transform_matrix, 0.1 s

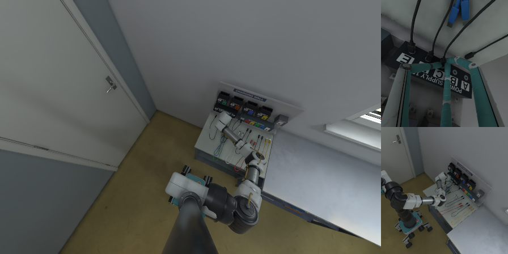R 766 -9 835, 62 7 -78, -4 100 6, 18, tips 0 -14 195, 17 -4 201, 14 1 195. Base. Camera 37 15 1932, 38 18 -91, 41 -91 -1
matrix: -0.781 -0.041 0.623 0.766 0.007 0.997 0.075 -0.009 -0.624 0.063 -0.779 0.835; gripper: 0.018; thumb: 0.000 -0.014 0.195; index: 0.017 -0.004 0.201; middle: 0.014 0.001 0.195
base: 0.000 0.000 0.000

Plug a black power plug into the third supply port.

matrix: -0.786 -0.056 0.615 0.761 0.000 0.996 0.090 0.000 -0.618 0.070 -0.783 0.831; gripper: 0.086; thumb: 0.000 0.027 0.176; index: -0.054 -0.031 0.153; middle: 0.052 -0.030 0.155
